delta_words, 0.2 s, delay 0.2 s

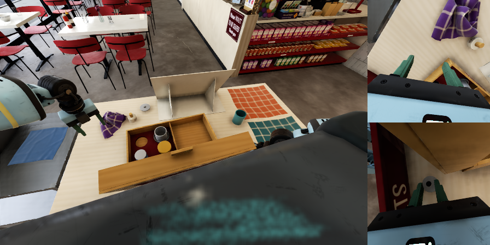R 227 569 204, -48 87 -13, -24 1 97, 28. L -393 469 345, -1 100 0, 73 0 68, 73. Base. Head -17 52. Camera 621, 0 78 62, 100 0 0

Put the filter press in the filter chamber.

R left 6 down 7 near 1 tipaway 0 L up 3 away 1 tipaway 0 B500500500 E499500
